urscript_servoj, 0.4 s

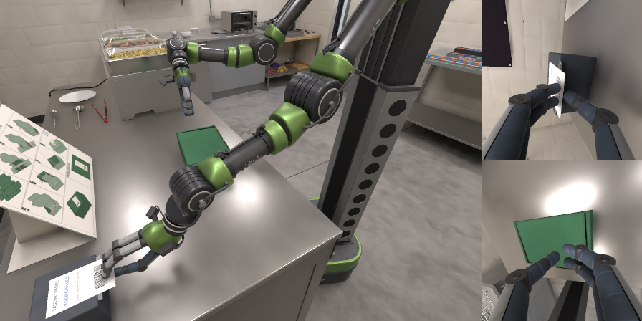R joints -8 34 65 65 -97 96, 630 17 172, -8 40 -91, 19 -89 -41, 4, tips 0 -11 146, 12 10 146, -12 10 146. L joints 28 34 42 4 -44 -7, 759 559 75, 88 37 -31, -28 -12 -95, 5, tips 0 12 146, 12 -10 147, -12 -11 147. Torso joints 780. Base. Camera 515 831 537, -7 -80 -60, -99 10 -1
servoj([-0.1451, 0.5895, 1.1424, 1.1283, -1.6974, 1.6817]) # right
rq_move(248) # right
set_thumb([0.000, -0.011, 0.146]) # right
set_index([0.012, 0.010, 0.146]) # right
set_middle([-0.012, 0.010, 0.146]) # right
servoj([0.4839, 0.5942, 0.7330, 0.0639, -0.7643, -0.1146]) # left
rq_move(245) # left
set_thumb([0.000, 0.012, 0.146]) # left
set_index([0.012, -0.010, 0.147]) # left
set_middle([-0.012, -0.011, 0.147]) # left
set_torso([0.780])
set_base([0.000, 0.000, 0.0000])

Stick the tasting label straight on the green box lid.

servoj([-0.1452, 0.5903, 1.1408, 1.1282, -1.6970, 1.6811]) # right
rq_move(247) # right
set_thumb([0.000, -0.012, 0.146]) # right
set_index([0.012, 0.009, 0.146]) # right
servoj([0.4839, 0.5899, 0.7464, 0.0637, -0.7728, -0.1140]) # left
rq_move(255) # left
set_thumb([0.000, 0.007, 0.145]) # left
set_index([0.012, -0.005, 0.146]) # left
set_middle([-0.012, -0.007, 0.146]) # left
set_base([0.000, 0.000, 0.0001])
